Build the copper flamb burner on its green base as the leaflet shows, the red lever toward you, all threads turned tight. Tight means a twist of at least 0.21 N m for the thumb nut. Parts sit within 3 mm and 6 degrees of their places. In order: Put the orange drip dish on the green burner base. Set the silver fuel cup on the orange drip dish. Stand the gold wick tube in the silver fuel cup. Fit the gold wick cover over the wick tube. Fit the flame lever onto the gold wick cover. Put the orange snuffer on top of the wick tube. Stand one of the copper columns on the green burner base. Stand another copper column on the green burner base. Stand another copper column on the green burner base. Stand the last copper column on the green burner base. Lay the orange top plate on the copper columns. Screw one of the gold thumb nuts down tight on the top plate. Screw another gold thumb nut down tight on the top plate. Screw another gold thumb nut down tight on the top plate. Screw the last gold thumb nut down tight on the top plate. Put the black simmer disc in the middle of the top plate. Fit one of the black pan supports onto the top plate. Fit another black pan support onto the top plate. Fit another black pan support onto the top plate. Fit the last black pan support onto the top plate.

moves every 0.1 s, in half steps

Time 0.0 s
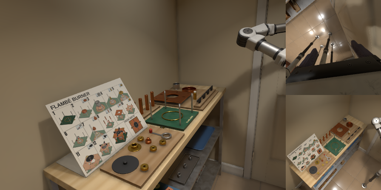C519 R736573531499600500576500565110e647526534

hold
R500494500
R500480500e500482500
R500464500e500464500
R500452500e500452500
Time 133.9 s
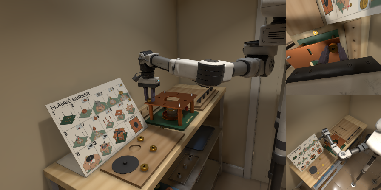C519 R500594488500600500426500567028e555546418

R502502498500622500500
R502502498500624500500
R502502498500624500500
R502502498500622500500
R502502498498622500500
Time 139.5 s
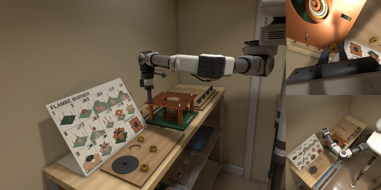C519 R499595488500600500491500400028e556540418

R504500498500622498500
R504500498498622500500
R504500498498622500500
R504500498498622500500
R504500498498624498500e498518500
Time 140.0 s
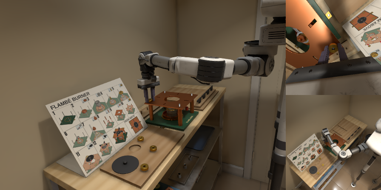C519 R499595488500600500409500458028e555543418

R504500498498624500500
R502500498498622500500
R502500498498622500500
R502500498500622500500
R502500498500622500500
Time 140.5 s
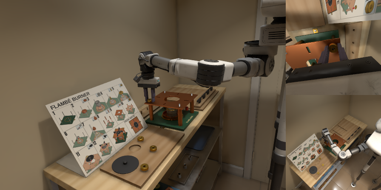C519 R500595488500600500419500559028e555546418

R502500498500622500500
R502500498500624500500
R502500498500624500500
R502500498500622500500
R502500498500622500500
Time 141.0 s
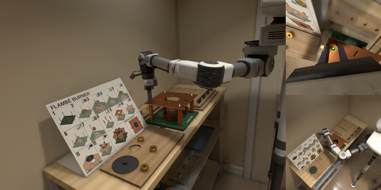C519 R500595488501600500511500599028e555547418

R502500498500622500500
R502500498500614500510
R502500498500576500508
hold
hold
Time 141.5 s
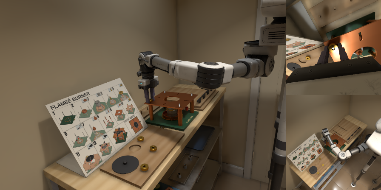C519 R500595488501600499569500572030e554548418

R502500500500502500500
hold
R498500500500492500500
R498500500500452500500
R500500500500408500500e500500500
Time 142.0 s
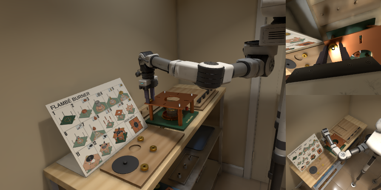C519 R500595487501600500553500585036e555548418

R500500500500384500500
R500500500500380500500
R500498500500378500500
R500500500500378500500
R500500500500378500500e500498500
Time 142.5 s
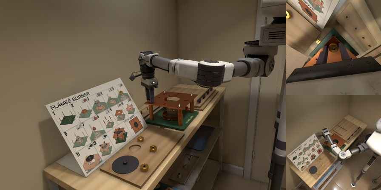C519 R500595487500600499452501588036e555546418

R500500500500378500500
R500500500500378500500
R500500500500378500500
R500500500500378500500
R500500500500378500500
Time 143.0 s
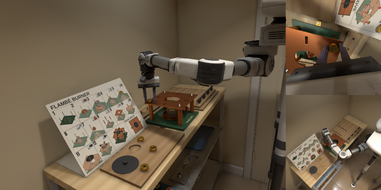C519 R500595488500600499400500500036e555544418

R500500500500378500500e500496500
R500500500500378500500
R500500500500378500500
R500500500500378500500
R500500500500378500500
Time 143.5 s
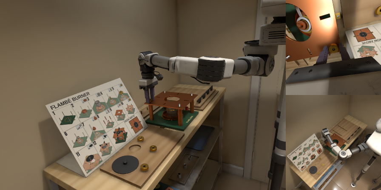C519 R500595488501600499452500412036e555542418

R500500500500378500500
R500500500500378500500
R500500500500378500500e502490500
R500500500500378502500
R500500500500384500492
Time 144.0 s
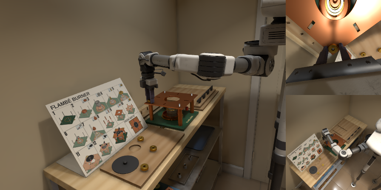C519 R500595487500600499554499416036e556539418

R500500500500424500500
R500500500
hold
hold
R502500498498500500492
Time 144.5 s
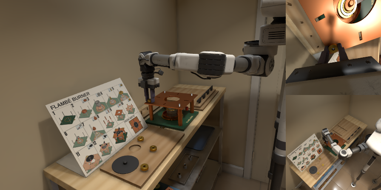C519 R500595488500600500572500430029e556538418

hold
R502500498500500500492
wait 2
R502500498500546498500
R502500498500592498500
R502500498500618500500
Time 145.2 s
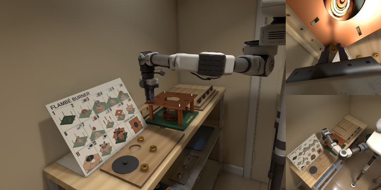C519 R500595488500600500557499418028e556539418

R502500498500620500500
R502500498500620500500
R502500498500620500500e498520498
R502500498500620500500
R502500498498620500500
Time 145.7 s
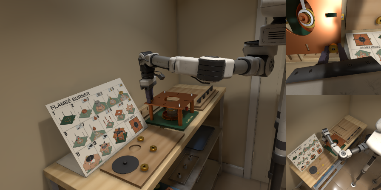C519 R500595488500600500450500413028e555542418

R502500498498620500500
R502500498500620500500
R502500498500620500500
R502500498500620500500
R502500498498622500500
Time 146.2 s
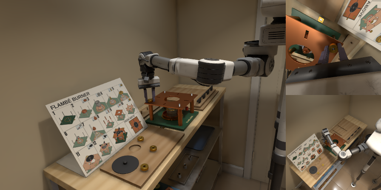C519 R500595488500600500400500499028e555545418

R502500498498622500500
R502500498500620500500
R502500498500620500500
R502500498500620500500
R504500498498620500500
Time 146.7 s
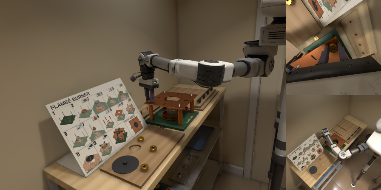C519 R499595488500600500448500586027e555546418

R502500498498620500500
R502500498500614500500e500514498
R502500498500576498492
R502500498500534500500
hold
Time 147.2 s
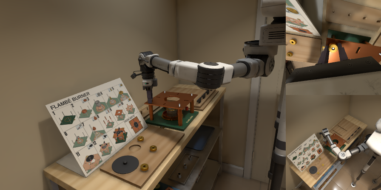C519 R500595488501600500519500598028e555548418

hold
hold
hold
R500500500498536500500
R500500500498564500500
R500500500500554500500
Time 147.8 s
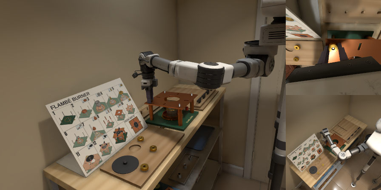C519 R500595487500600499540501592028e554548418

hold
R500500500500504500500
hold
R500500500500500500510
hold
hold
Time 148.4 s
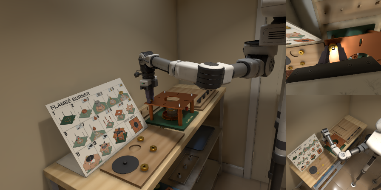C519 R500595487500600499550500587027e555548418

hold
hold
hold
R500480500500500500505
R498462498500496500500
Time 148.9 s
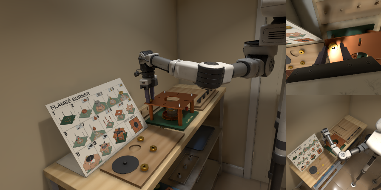C519 R500593487500600499549500587042e555548418

R494454483500480500500
R491462467500460500500
R484478446500436500500
R479498433500418500500
R478514425500408498500
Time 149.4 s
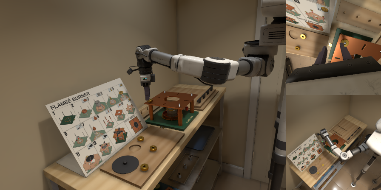C519 R496587476500600499502501600042e558543414

R478522425500408500500
R478530425500406500500
R476534423500406500500
R476538425500406500500e519522476
R476542425500406500500
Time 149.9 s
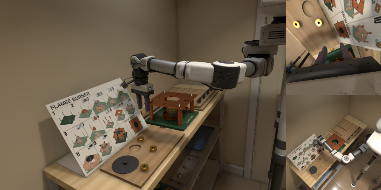C519 R491595457501600500428501569042e563546407

R478548425500406500500
R478552425498408500500
R478558427498412500500
R481562436500420500500
R485556454500442502500
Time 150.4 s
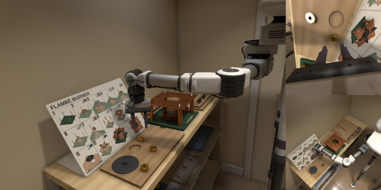C519 R486610439501600500400501500042e567553403

R493544475500468502500
R497524492500488502500
hold
R500500500500500500500
hold
R500502500
R498512502
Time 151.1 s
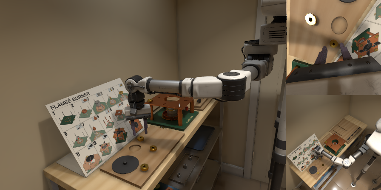C519 R485614437501600500400501491042e568556402

R498524502
R498530500
R500530500
R500524500
R500518500
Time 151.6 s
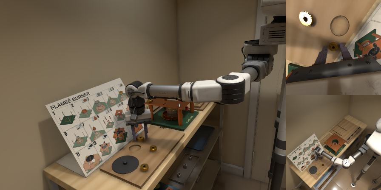C519 R485621437501600500400501491042e567559403

hold
hold
hold
R500500500500500500460
R500500500500500500460
R500500500500500500460
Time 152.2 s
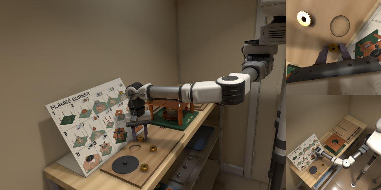C519 R485622437501600500400501491032e567559403

R500500500500500500460
hold
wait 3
R500480500
R502456504500496500500
R508428519500482500500
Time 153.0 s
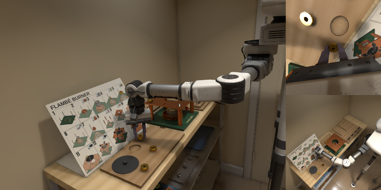C519 R485618437501600500401501490028e567557403

R518412536500466500500
R526408557500448500500e493462505
R534416574500432498500
R539430589500418498500
R542440593500412500500
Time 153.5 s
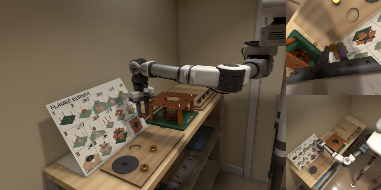C519 R491597452501600499417500444028e566547404

R546452597500408500500
R546458599500404500500
R545464601500402500500
R545470601500404500500
R547476602502404498500e472476539
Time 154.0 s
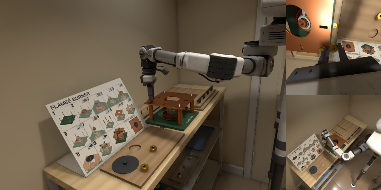C519 R503586478500600499485499401028e561539411

R545480601502402500500e471476543
R545484601500402500500
R545488601500404500500
R548492600500404500500
R546498599502404500500
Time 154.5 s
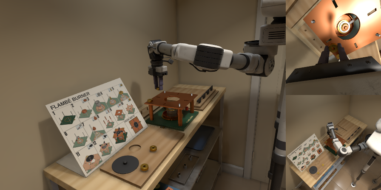C519 R514583503500600499564499423028e554531424

R544508595502406500500
R541518589502414500500
R529524565500438500500e481496546
R518526538500462498500
R506518515500482498500
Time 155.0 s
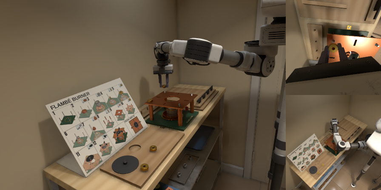C519 R523587522500600499597500475028e549527437

R502508504
hold
hold
R500506498
R500512498
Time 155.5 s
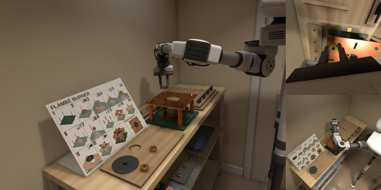C519 R523589523501600499597499477028e548528437

R500520500
R500526500502500502500
R500522500
R500514500500500500500
R500506500
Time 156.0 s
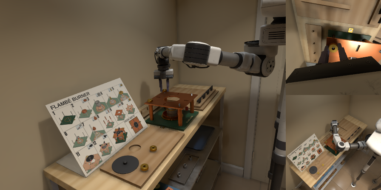C519 R523593523500600499597500477028e548530437

hold
hold
R500504500500548500500
R500504500500596500500
R500504500500622500500
R500504500500626500500
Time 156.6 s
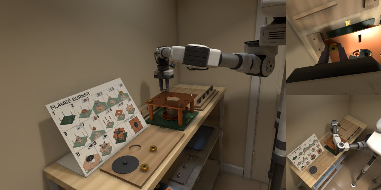C519 R523593523500600500573500432028e547533437

R500504500500626500500
R500504500500626500500
R500504500500626500500e494528499
R500504498500626500500
R500504498500626500500
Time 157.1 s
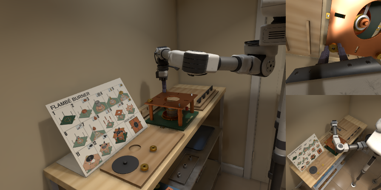C519 R523593523500600500473500404028e546538437

R500504498500626500500
R500504498500626500500
R500504498500624502500
R500504498500624502500
R500504498500626500500
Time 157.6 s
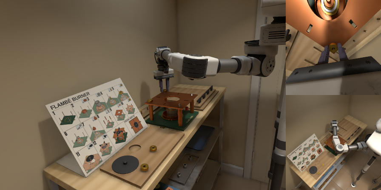C519 R523594523500600500402500479028e545542436

R500504498498626500500
R500504498498626500500e498518500
R500504498500626500500
R500504498500626500500
R500504498500626502500
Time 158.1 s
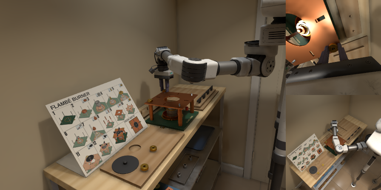C519 R523594523500600500428500570028e545546437

R500504498500626502500
R500504498500626500500
R500504498500624500500
R500504498500624500500
R500504498500626500500
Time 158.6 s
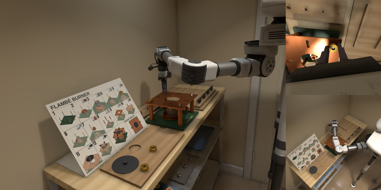C519 R523594523500600500538500593028e545548437

R500504498500626500500
R500504500500618500510e498518504
R500504500500578500508
hold
R500504500500506500500
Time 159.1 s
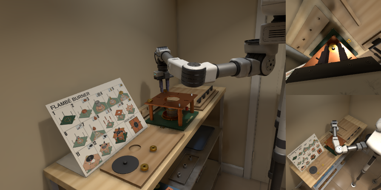C519 R523594523500600500592500539034e544551437

hold
hold
R500498500500492500500
R500500500500454500500
R500500500500410500500
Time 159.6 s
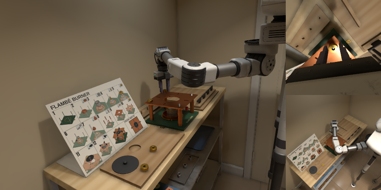C519 R523594523500600500587500549036e544551437

R500500498500386500500
R500498498500380500500
R500500500500380500500
R500500500500378500500
R500500500500378500500
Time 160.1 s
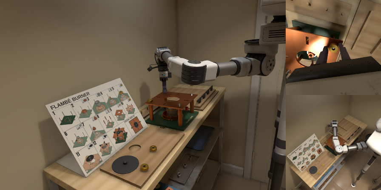C519 R523594523500600499502501600036e545548437

R500500500500380500500
R500500500500380498500
R500500500500380498500e502494498
R498500500500380500500
R500500500500380500500
